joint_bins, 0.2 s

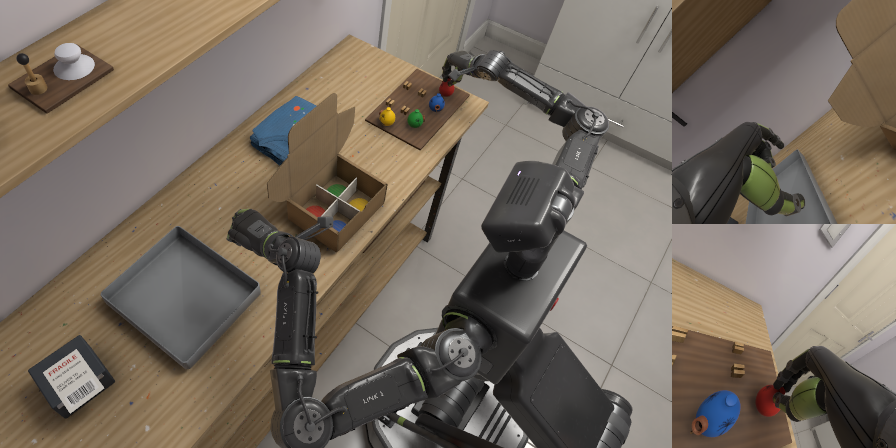R joints 94 87 -86 87 61 -55 38, 505 -614 870, 21 -12 -97, 84 -48 24, 4, tips 15 37 124, 23 54 125, 6 59 126, -10 40 63, -21 39 57. L joints 109 67 -84 117 63 -65 51, 528 253 999, 41 -4 -91, -90 11 -42, 49, tips 15 -3 124, 15 -90 125, 6 -43 74, -10 -40 66, -22 -39 60. Torso joints 233. Base. Camera -9 693 2015, 33 -47 -82, -80 -61 3

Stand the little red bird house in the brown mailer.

128 128 128 128 128 128 128 0 128 130 127 128 128 128 128 128 127 128 128 126 129 129 127 128 128 128 128 128 128 128 129 128 128 128 128 128 128 128 128 128 128 128 128 128 128 128 128 128 128 128
